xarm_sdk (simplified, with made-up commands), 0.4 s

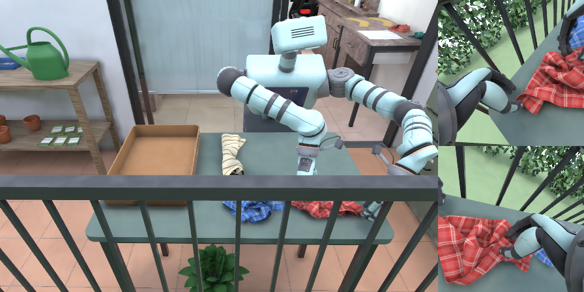R 678 8 860, 2 27 -96, 83 -53 -14, 25, tips 13 21 105, 18 58 105, 3 58 105. L 733 152 856, -14 -31 -94, -91 42 0, 25, tips 13 -21 104, 18 -59 105, 4 -59 105. Base. Camera 1272 -225 1468, -81 -5 -59, -4 100 -2
right.set_servo_cartesian([678.2, 7.8, 860.2, -172.0, -13.8, 55.4])
right.set_gripper_position(264)
right.move_thumb(12.5, 20.6, 104.5)
right.move_index(17.6, 58.1, 105.2)
right.move_middle(3.4, 58.4, 105.0)
left.set_servo_cartesian([733.1, 152.4, 856.1, -179.8, -20.0, -114.7])
left.set_gripper_position(268)
left.move_thumb(12.9, -20.6, 104.3)
left.move_index(17.7, -58.6, 105.1)
left.move_middle(3.6, -58.7, 104.8)
base.move(0.0, 0.0, 0.0)

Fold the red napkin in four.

right.set_servo_cartesian([679.1, 8.1, 850.8, -172.0, -13.8, 55.4])
right.move_thumb(12.6, 20.7, 104.9)
right.move_index(17.6, 58.1, 105.1)
right.move_middle(3.4, 58.0, 104.6)
left.set_servo_cartesian([733.5, 151.0, 841.5, -179.8, -20.0, -115.2])
left.set_gripper_position(272)
left.move_thumb(13.0, -20.3, 104.4)
left.move_index(17.7, -59.1, 105.2)
base.move(0.2, 0.2, 0.0)
